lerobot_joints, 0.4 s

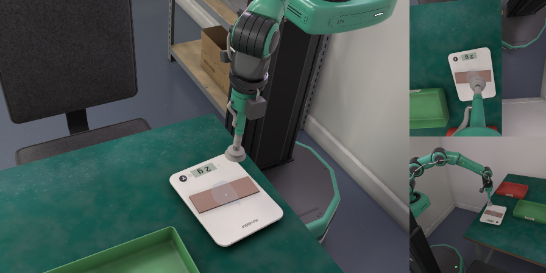R joints 56 43 19 63 0 54 -56, 370 -453 118, 1 -2 -100, 0 100 -2, 40. Torso joints 691. Camera 915 -857 753, -65 39 -66, 46 89 7
{"j1.pos": 55.6, "j2.pos": 43.1, "j3.pos": 18.6, "j4.pos": 63.1, "j5.pos": 0.0, "j6.pos": 54.0, "j7.pos": -55.5, "grip.pos": 100, "t1.pos": 691.5}

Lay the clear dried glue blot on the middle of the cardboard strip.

{"j1.pos": 55.6, "j2.pos": 42.8, "j3.pos": 18.4, "j4.pos": 63.1, "j5.pos": 0.0, "j6.pos": 54.9, "j7.pos": -55.5, "grip.pos": 100, "t1.pos": 691.4}
